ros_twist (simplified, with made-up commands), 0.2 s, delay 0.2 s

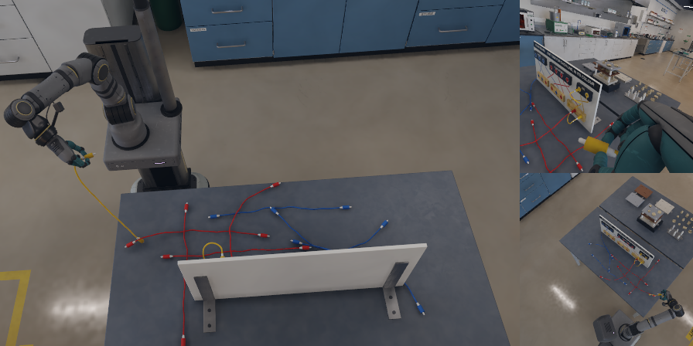R 432 4 448, -21 48 -85, 93 36 -2, 3, tips 14 26 90, 16 46 92, 6 37 53. Base. Camera 1246 485 1574, -54 1 -84, 7 100 -3

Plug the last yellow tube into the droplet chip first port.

twist: {linear: {x: 0.023, y: 0.038, z: 0.084}, angular: {x: 0.00, y: -0.03, z: -0.08}}
gripper: {position: 0.000}
thumb: {thumb_x: 0.000, thumb_y: 0.000, thumb_z: 0.000}
index: {index_x: 0.000, index_y: 0.000, index_z: 0.000}
middle: {middle_x: 0.000, middle_y: 0.000, middle_z: 0.000}
cmd_vel: {linear: {x: 0.000, y: 0.000}, angular: {z: 0.00}}
